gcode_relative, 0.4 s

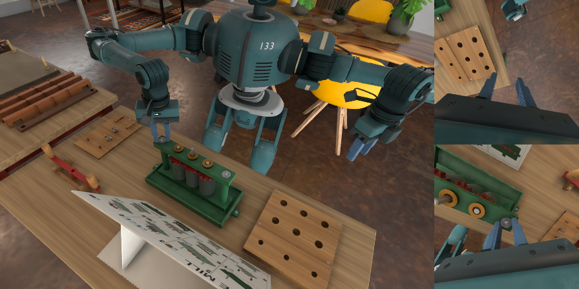R 433 -143 979, 0 -1 -100, 51 -86 1, 23. L 308 385 1030, 1 0 -100, -77 64 -1, 41. Base. Camera 846 181 1475, -66 -24 -72, -38 92 5

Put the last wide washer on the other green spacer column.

T1 G91 G1 X0.1 Y0.2 Z-2.0 A0.0 B0.0 C0.0 S0.2
